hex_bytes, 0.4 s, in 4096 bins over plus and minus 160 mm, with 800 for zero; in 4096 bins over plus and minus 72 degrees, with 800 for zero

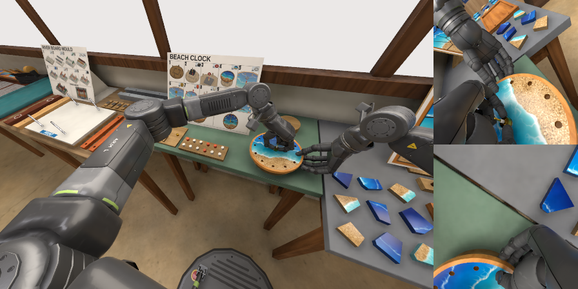R 264 427 300, -75 55 37, 50 83 -24, 7, tips 14 36 124, 23 57 126, 5 58 125, -13 61 121, -27 55 109. L 187 426 332, 0 100 -1, -93 1 37, 4, tips 17 -32 107, 18 -59 108, 7 -44 69, -10 -40 61, -21 -39 56. Base. Camera 1252, -5 75 65, 100 7 0

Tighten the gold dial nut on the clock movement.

800800800800800800FFF80F7FF8007FE7F27F28008008008008008008008008008068047FA7FB7FA92FFFF8008008008008008008017FF7CB8027FB7DD7F97F27E3800800800
